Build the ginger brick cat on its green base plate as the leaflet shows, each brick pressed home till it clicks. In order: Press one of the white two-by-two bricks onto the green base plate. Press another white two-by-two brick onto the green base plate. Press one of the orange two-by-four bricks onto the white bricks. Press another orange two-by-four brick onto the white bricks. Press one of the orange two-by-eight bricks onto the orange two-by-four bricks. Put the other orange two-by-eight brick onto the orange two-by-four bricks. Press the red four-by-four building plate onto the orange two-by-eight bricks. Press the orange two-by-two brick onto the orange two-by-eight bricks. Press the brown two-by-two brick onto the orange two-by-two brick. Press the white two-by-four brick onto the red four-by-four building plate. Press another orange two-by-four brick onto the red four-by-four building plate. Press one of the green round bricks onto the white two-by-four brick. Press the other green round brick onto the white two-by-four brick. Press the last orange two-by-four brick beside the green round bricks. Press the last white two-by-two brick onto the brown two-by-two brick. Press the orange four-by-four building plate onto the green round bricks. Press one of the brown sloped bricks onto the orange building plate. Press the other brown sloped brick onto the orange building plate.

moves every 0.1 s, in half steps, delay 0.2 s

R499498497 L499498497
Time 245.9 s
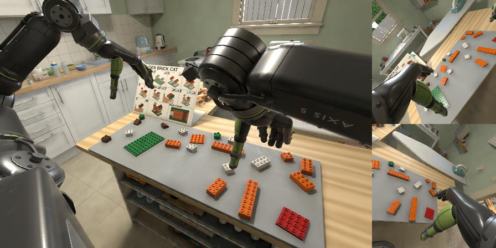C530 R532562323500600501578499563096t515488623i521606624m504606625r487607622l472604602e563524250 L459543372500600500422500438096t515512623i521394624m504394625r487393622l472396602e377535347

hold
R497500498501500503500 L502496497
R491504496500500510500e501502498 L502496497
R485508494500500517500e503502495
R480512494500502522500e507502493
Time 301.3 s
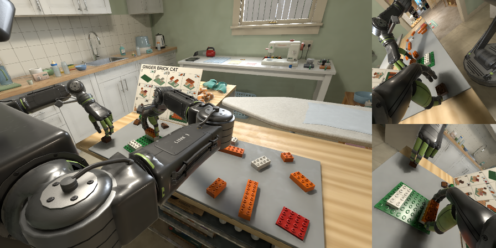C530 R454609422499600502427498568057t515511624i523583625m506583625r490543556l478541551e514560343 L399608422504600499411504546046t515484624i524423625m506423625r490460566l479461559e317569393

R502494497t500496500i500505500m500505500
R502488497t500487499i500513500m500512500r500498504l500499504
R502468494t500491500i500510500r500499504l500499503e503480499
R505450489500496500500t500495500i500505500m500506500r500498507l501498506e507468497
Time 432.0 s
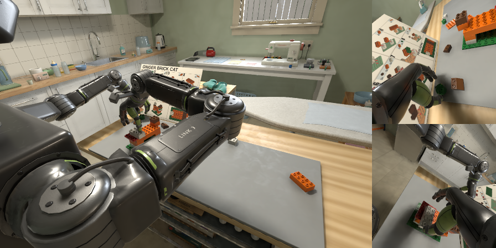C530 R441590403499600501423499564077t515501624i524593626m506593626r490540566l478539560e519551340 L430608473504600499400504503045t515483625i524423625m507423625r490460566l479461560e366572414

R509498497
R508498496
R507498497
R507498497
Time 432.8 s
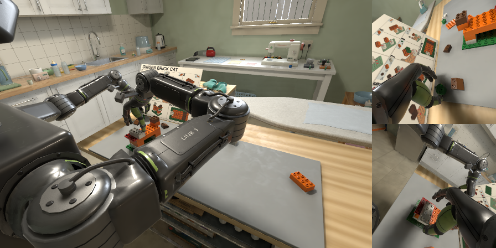C530 R445590403499600500422499563077t515501624i524593626m506593626r490540566l478539560e520552338 L430608473504600499400504503045t515483625i524423625m507423625r490460566l479461560e366572414

hold
R499498497
hold
R499500497
R498512496500498500500
R498522496t500503501i500501500
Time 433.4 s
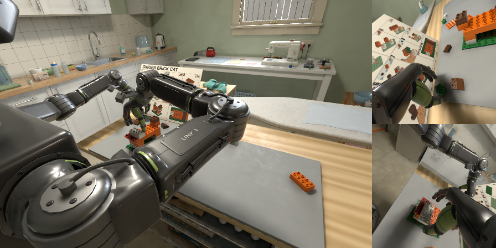C530 R445590403499600500422499563077t515501624i524593626m506593626r490540566l478539560e520552338 L430608473504600499400504503045t515483625i524423625m507423625r490460566l479461560e366572414

R499522497t500509501i500499500m500497500r500500499l501500499
R501518496t500503500i500497499m500496499r501500500l501500500
R501514496m500496500r501500500
R502508497t500499500i500501500m500499500r500500501
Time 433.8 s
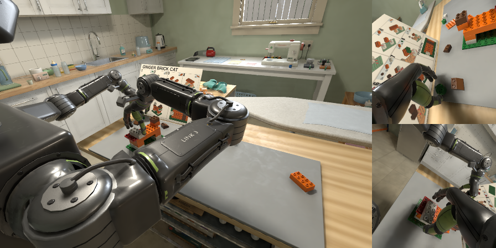C530 R444594403499600500422499562074t515504625i524593626m506593626r490540566l478539560e520555338 L430608473504600499400504503045t515483625i524423625m507423625r490460566l479461560e366572414

Rt500499500i500499500r499500500
hold
Rt500504500i500495500m500495500
R499498497t500504500i500494500
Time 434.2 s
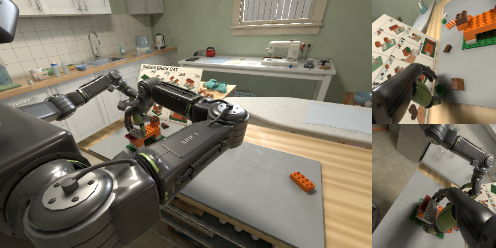C530 R445597402499600500422499562070t515505625i524591625m506589625r490540566l479539560e520556338 L430608473504600499400504503045t515483625i524423625m507423625r490460566l479461560e366572414

Ri500494500m500495500
Rt500504500i500495500m500495500
Rt500499500i500499500m500495500
Rt500501500i500499500m500499500
Rt501518499i499491500m500493499r500500498l500500498
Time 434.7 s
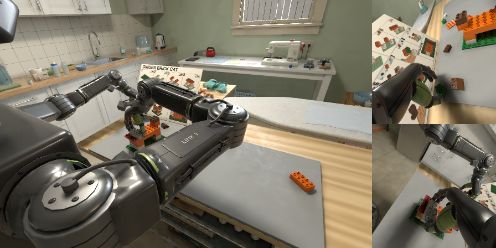C530 R444597402499600500422499562061t515508625i524584625m506584626r490540566l479539560e520556338 L430608473504600499400504503045t515483625i524423625m507423625r490460566l479461560e366572414

Rt502535494i499484498m500486496r500500497l500500497
Rt503542490i498480497m500481495
Rt503540491r500500497l501500497
Rt503541489i498477496m499479494r500500497
R501494498l501501498
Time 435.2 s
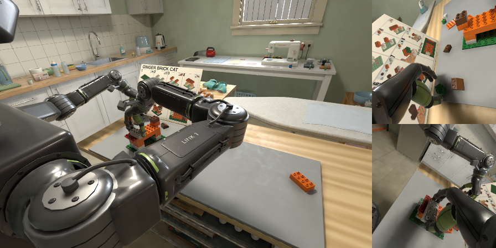C530 R444597402499600500422499562057t515510625i523583625m507583625r490540563l479539557e520556338 L430608473504600499400504503045t515483625i524423625m507423625r490460566l479461560e366572414

R501490498r500500497l500500498
R501482496
R498480496m500479495r500501497l500500498
R492484497e497482505
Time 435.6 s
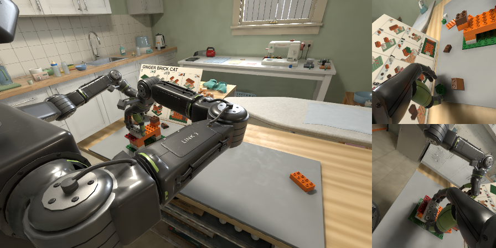C530 R445596403499600500422499562057t515510624i523583625m506582625r490540560l479540554e520556338 L430608473504600499400504503045t515483625i524423625m507423625r490460566l479461560e366572414

R487490498500502500500e494486508
R481496496501506498500r500501498l500501498
R476500496
R479500495502504501500
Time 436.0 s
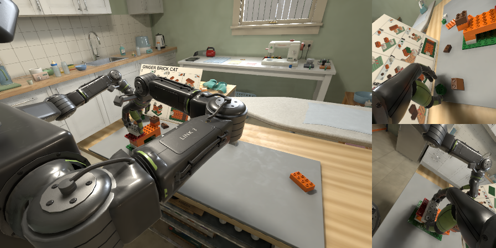C530 R442593403499600500423499563057t515510624i524583625m507583625r490541558l479540553e520553339 L430608473504600499400504503045t515483625i524423625m507423625r490460566l479461560e366572414

R483502496502504501500r500502499l500501499
R491502496
hold
hold
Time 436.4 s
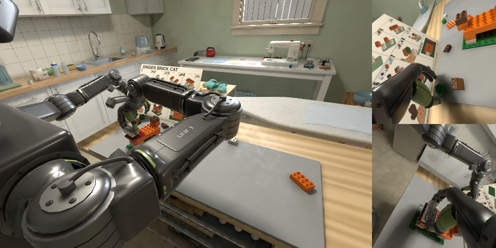C530 R438594402499600501425499566057t515510624i524583625m507583625r490542556l478541551e517552341 L430609473504600499400504503045t515483625i524423625m507423625r490460566l479461560e366572414

hold
hold
R502498497
hold
R502498497
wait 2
R501510496
R501520496
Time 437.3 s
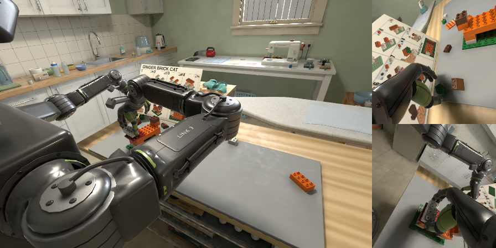C530 R438594402499600501425499566057t515510624i524583625m507583625r490543556l478542551e517552341 L430608473504600499400504503045t515483625i524423625m507423625r490460566l479461560e366572414

R502518497497500501500
R501508498
R501506498500500500500
hold
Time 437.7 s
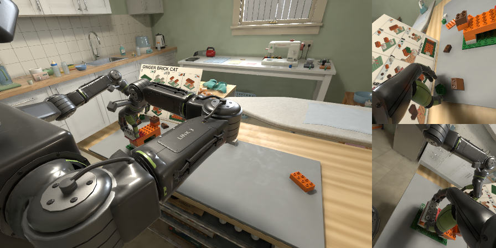C530 R438597402499600500425499566057t515510624i524583625m507583625r490543556l478542551e518554341 L430608473504600499400504503045t515483625i524423625m507423625r490460566l479461560e366572414

hold
R500504500
R497502501
R498504499
R499506494
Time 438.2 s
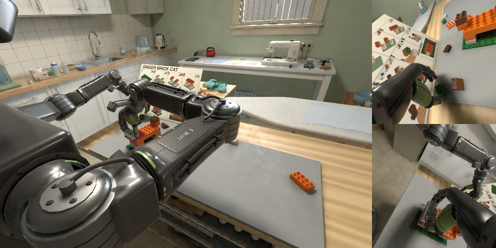C530 R438597402499600500425499566057t515510624i524582625m507582625r490543556l478542551e517554341 L430608473504600499400504503045t515483625i524423625m507423625r490460566l479461560e367572414

R502504494t504542490i499479497m499480495
R503504495
R504504498
R503504499
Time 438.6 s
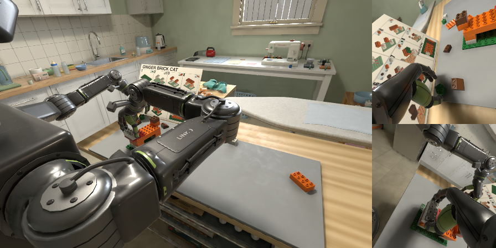C530 R438597402499600500425499566057t514510624i524582625m507582625r490543556l478542551e517554341 L430608473504600499400504503045t515483625i524423625m507423625r490460566l479461560e367572414

R502504501
R500504500
R499504497
R501506496
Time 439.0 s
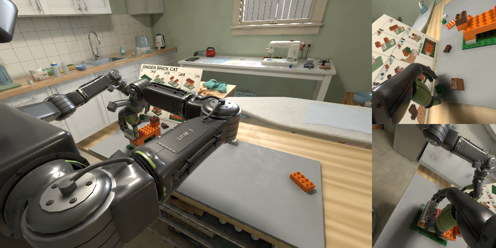C530 R438597403499600500425499566057t515510624i525582625m507582625r490543556l478542551e517554341 L430608473504600499400504503045t515483625i524423625m507423625r490460566l479461560e366572414

R501512496
R501520496
R499524497496500495500
R501526498492500490500
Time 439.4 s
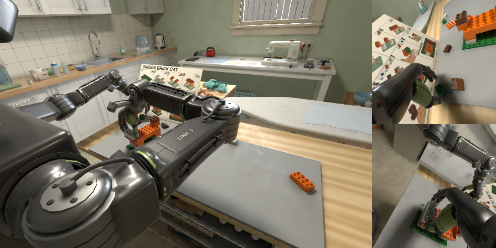C530 R438598402499600501425499566057t515510624i525582625m507582625r490543556l478542551e517555341 L430608473504600499400504503045t515483625i524423625m507423625r490460566l479461560e367572414

R499524497
R501524496497500498500
R505524493504500508500
R506524492510500514500
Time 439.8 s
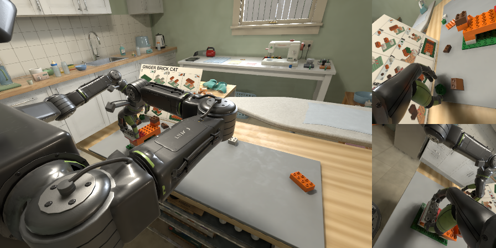C530 R438599403502600499425503566057t515509624i524581625m507581624r490543556l478542551e515554343 L430608473504600499400504503045t515483625i524423625m507423625r490460566l479461560e367572414

R505524493508500510500
R504524498502500501500
R503522499491500492500
R501522498486500485500
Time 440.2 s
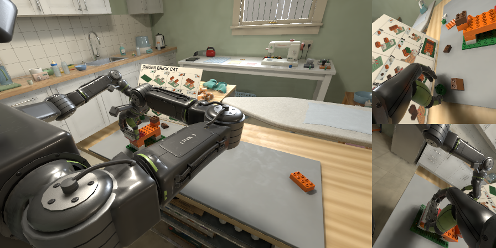C530 R438599403495600505425493566057t515509624i525581625m507581625r490543556l478542551e519558340 L430608473504600499400504503045t515483625i524423625m507423625r490460566l479461560e367572414

R501522498493500493500
R503518495502500501500
hold
hold
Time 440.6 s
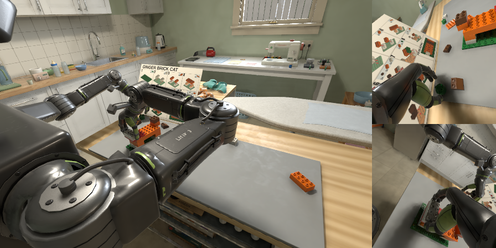C530 R438600403500600500425499566057t515509624i525581625m507581624r490543556l478542551e516556342 L430608473504600499400504503045t515483625i524423625m507423625r490460566l479461560e367572414

hold
R502512497t501522497i499490499m500490498
R502508497t500501500i500500501m500499500
R503506495499500502500t500498500i500502500m500502500
R503504495t500496500i500504500m500504500
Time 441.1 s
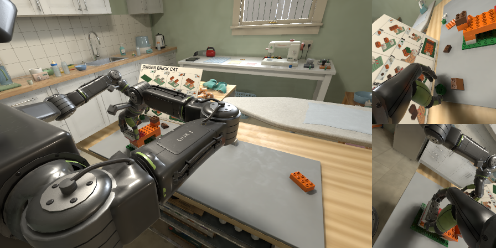C530 R438600403499600501425499566057t515509624i525581625m507581625r490543556l478542551e517556341 L430608473504600499400504503045t515483625i524423625m507423625r490460566l479461560e367572414

R501496496t500491499i500510499m500510500r500499502l500499501e499490502
R501486496i499512499m500513500r500497503l501498505e499486502
R502470497t500496500i499507500m499507501r500498506l500499504
R508456498500498500500i499501500m499501500r500499504l501498504
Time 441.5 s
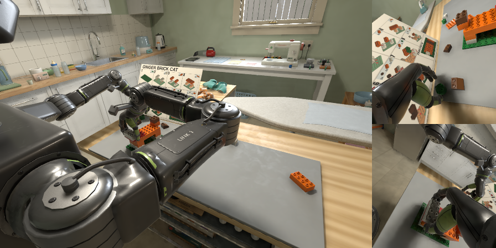C530 R438600403499600500425499566067t515504624i525586625m507586625r490543556l478541551e517556341 L430609473504600499400504503045t515483625i524423625m507423625r490460566l479461560e366572414

R533448501500490500500t500502501l501499504
R562450502500482500500t500501500i500499500m500499500r500501504l501499504
R584472502500478500500l500501503
R593500503500476500500r500500502l500500502
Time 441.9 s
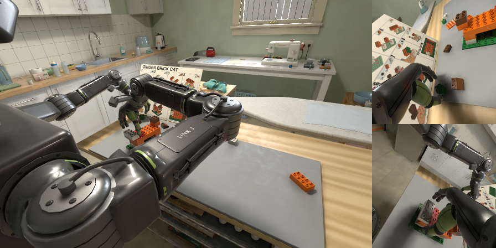C530 R441592403499600500422499563078t515500624i524593625m506593625r490541561l479539556e519552340 L430608473504600499400504503045t515483625i524423625m507423625r490460566l479461560e366572414

R593524503500476500500r500500502l500500501
R587538504500478500500r500499501
R580550504500478500500
R574558502500476500500e505530489
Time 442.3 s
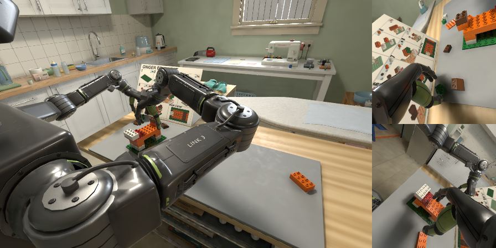C530 R461591404499600500413499548078t515500624i524593625m506593625r490541565l479539559e525556333 L430608473504600499400504503045t515483625i524423625m507423625r490460566l479461560e366572414

R562556502501480498500
R549548500501484498500
R530536499
R513522499500496500500
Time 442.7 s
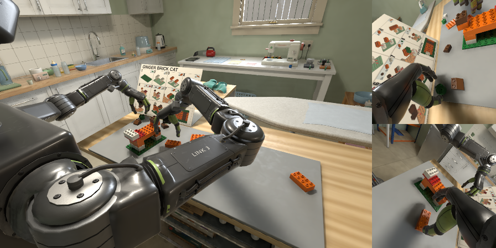C530 R475602405498600499406499535078t515500624i524593625m506593625r490540566l479539560e527563330 L430609473504600499400504503045t515483625i524423625m507423625r490460566l479461560e366572414

R504510498
R499502497
hold
hold
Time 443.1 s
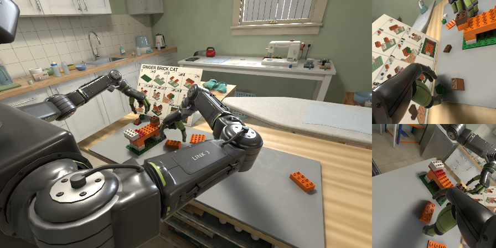C530 R481609405498600499404499529078t515500624i524593625m506593625r490540566l479539560e526566330 L430608473504600499400504503045t515483625i524423625m507423625r490460566l479461560e366572414

R497510501
R494522501t500502500i500499500
R496526499t500508501i500496501m500497500l500500499
R499522497t500503500i500497500l501500500
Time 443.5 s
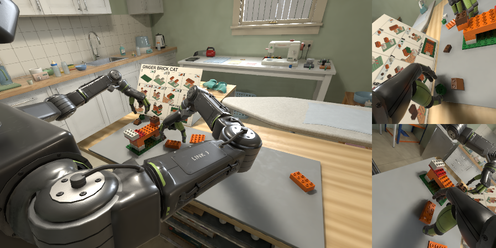C530 R480611406499600499404499529078t515500624i524593625m506593625r490540566l479539560e526567330 L430608473504600499400504503045t515483625i524423625m507423625r490460566l479461560e366572414

R499514497t500509501i500495501m500496500l500500499
R499508497t500504500i500496500m500495500l500500501
Rt500504500i500496500m500495500
R501500496t500502500m500495500
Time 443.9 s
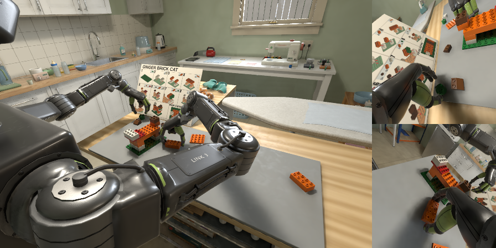C530 R480615406499600499404499529067t515507625i524588626m506590625r490540566l479539559e525570331 L430608473504600499400504503045t515483625i524423625m507423625r490460566l479461560e366572414

R502500497t500498500i500496500m500495500
Rt500499500i500501500m501500500
R499496497t501515499i499494500m500494499r500500499l500500498
R499488497t502532495i499487499m500487498r500500497l501500497
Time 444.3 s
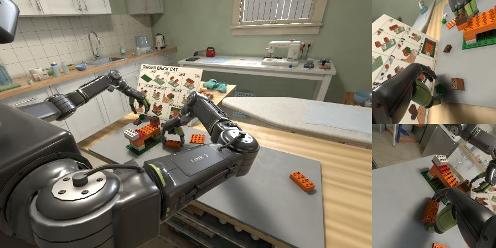C530 R480616406499600499404499529062t515508625i524585626m506585625r490540566l478539560e525570330 L430608473504600499400504503045t515483625i524423625m507423625r490460566l479461560e366572414

R494470498500502500500t503541490i498480497m499480495
R484452499500506500500t502538490i499479497r500500497l501501497e502474504
R466432501503514499500t503540489i499477496m499477494r500500497e505462503
R450420502500524500500l501500498
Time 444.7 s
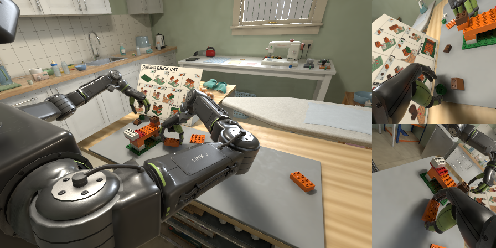C530 R479612406499600499405499530057t515512625i523584625m506584625r490540563l479539557e525569331 L430609473504600499400504503045t515483625i524423625m507423625r490460566l479461560e366572414

R438420501500528500500t503540489i498478497m500478495r500500497l500500498
R430426503500528500500
R419440505500528500500r500500497l500500498
R409460505500526500500e472462534
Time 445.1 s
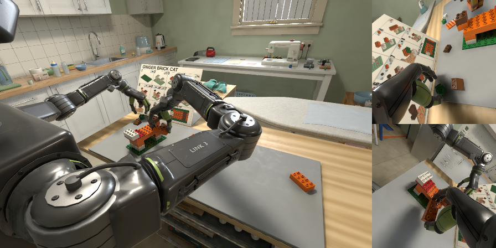C530 R467596407499600500412499547057t515511625i524583625m506583625r491540560l479539554e525560332 L430608473504600499400504503045t515483625i524423625m507423625r490460566l479461560e366572414

R412490505500524500500r499501498l500501498e468474532
R421514502500522500500e466490532
R452532499501512503500e480508518
R485538497501504503500i499479497r500501499l500501499
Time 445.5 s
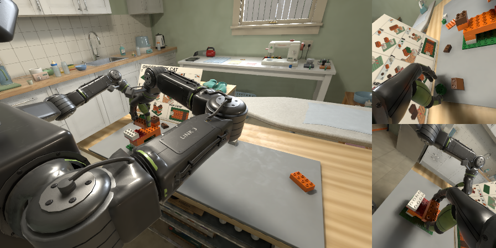C530 R448590409500600500422500563057t515511625i523583625m507583625r490541557l479540552e519552339 L430608473504600499400504503045t515483625i524423625m507423625r490460566l479461560e366572414

R502528497
R504516498
R502508497r500502499
hold
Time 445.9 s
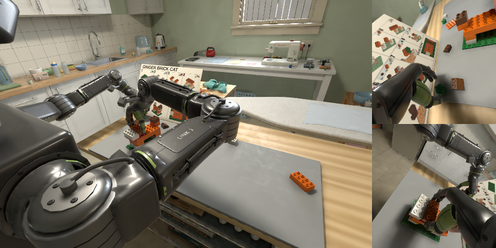C530 R444597409499600500425499566057t515511625i524583625m507583625r490541556l478541551e517554341 L430608473504600499400504503045t515483625i524423625m507423625r490460566l479461560e366572414

hold
hold
hold
R501500496 L499510497
R499500494 L498520499t500499500
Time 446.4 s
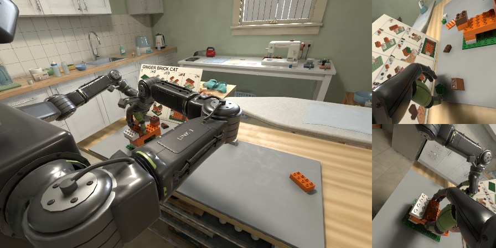C530 R444598409499600500425499566057t515511625i524583625m507583625r490543556l478541551e517555341 L430608473504600499400504503045t515483625i524423625m507423625r490460566l479461560e366572414

R498500492 L498524499t501491499i500504500m499504500r500500499l500500499
R500500490 L499520497t500497500i500503500m500503500r500500501l500499500
R498502492500502500500 L501514496t501488498i500505499m500505499r500500499l500499499
R498504496 L501506496t499497500i500504500m500504500r500500501l500500501
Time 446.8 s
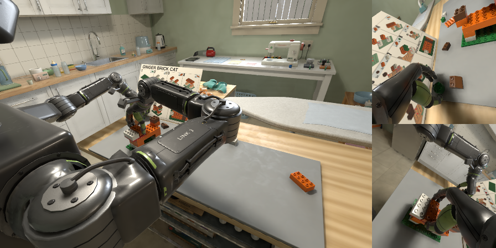C530 R444598408499600500425499566057t515511625i524583625m507584625r490543556l478541551e517555341 L430612473504600499400504503043t515481625i524424625m507424625r490460566l479461560e367573414

R497504498 Lt500497500i500504500m500504500
R496504499 L499500497t499499501i500503501m500504501
R499504497 Lt500497500i500504500m500504500
R503502495 Lt500496500i500505500m500505500
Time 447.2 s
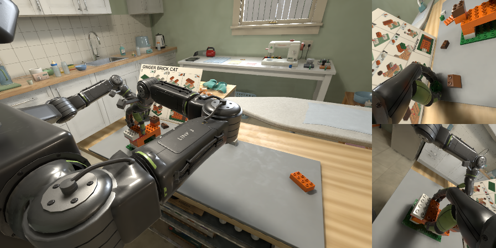C530 R443598408499600500425499566057t514511624i524583625m507583625r490543556l478541551e517554341 L430615473504600499400504503030t515474624i524430625m506429625r490460566l479461560e367575413

L499494497t500494499i500503499m500503499r500500499l500500499
R501504496 L499488497t502479493i499510497m499510496r500500497l500500498
R501512496 L501476498t504465486i498516495m499515493l501500497
R501520496 L502464497t505462483i497518494m499518492r500500497
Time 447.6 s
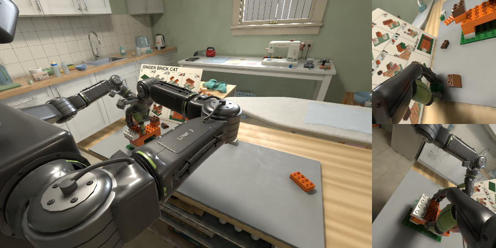C530 R443598408499600500425499566057t514511624i524583625m507583625r490543556l478541551e517555341 L430615473504600499400504503027t515474625i524432626m506432626r490460567l479461560e367575413

R499524497496498495500t505541489 L502456497t504463483i497519494m500519492r500500497l501499497
R499526497492498490500 L498454499r500500497
R499524497493500493500 L500462500r500500497l500500498
R502524494497500498500 L501474498r500500497l500500498
